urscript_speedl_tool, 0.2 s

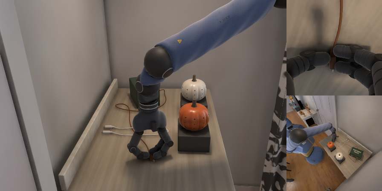R 3 581 759, 1 100 -5, 95 1 31, 6, tips 0 -18 159, 15 7 161, -15 12 160. Base. Camera 586, -2 42 91, 100 4 0

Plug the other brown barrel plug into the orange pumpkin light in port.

speedl(in_tool([0.000, 0.000, 0.000, 0.00, 0.00, 0.00]), a=5)
rq_move(255)
set_thumb([0.000, 0.022, -0.009])
set_index([0.000, 0.012, -0.002])
set_middle([0.000, -0.015, -0.001])
set_base([0.000, 0.000, 0.00])
